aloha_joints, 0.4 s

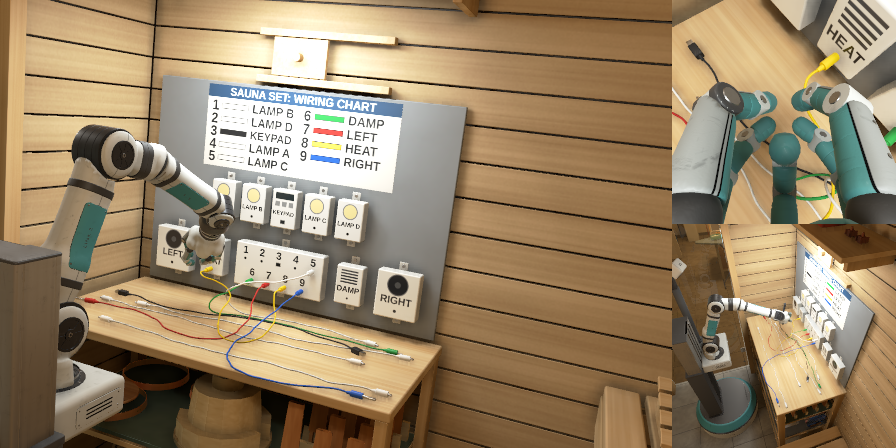R joints 7 13 104 55 46 50, 678 74 147, 50 53 -69, 15 -83 -53, 25, tips 0 -24 147, 24 -8 147, 9 13 146, 13 -17 93, -15 -5 147. Torso joints 588. Base. Camera -893 -927 609, 92 35 -17, 37 -92 11
[0.121, 0.227, 1.817, 0.959, 0.798, 0.865, 0.16, 0.000, -0.024, 0.147, 0.024, -0.008, 0.147, 0.009, 0.013, 0.146, 0.013, -0.017, 0.093, -0.015, -0.005, 0.147, 0.588, 0.000, 0.000, 0.000]

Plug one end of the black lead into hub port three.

[0.006, 0.331, 1.733, 0.911, 0.921, 0.779, 0.16, 0.000, -0.025, 0.147, 0.024, -0.008, 0.147, 0.009, 0.013, 0.146, 0.013, -0.017, 0.094, -0.015, -0.005, 0.147, 0.588, 0.000, 0.000, 0.000]
